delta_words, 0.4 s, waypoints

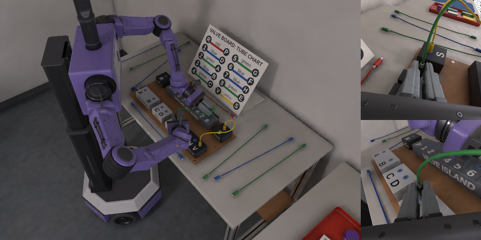R -40 1139 996, -11 38 92, 99 1 12, 11. L 123 1139 1032, 73 38 -57, -62 0 -78, 11. Base. Camera 2045, -1 76 65, 100 2 0

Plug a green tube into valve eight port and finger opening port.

R left 2 down 1 away 1 tipnear 1 tipright 1 close 11 L down 1 near 1 tipright 1 close 11 B500500500
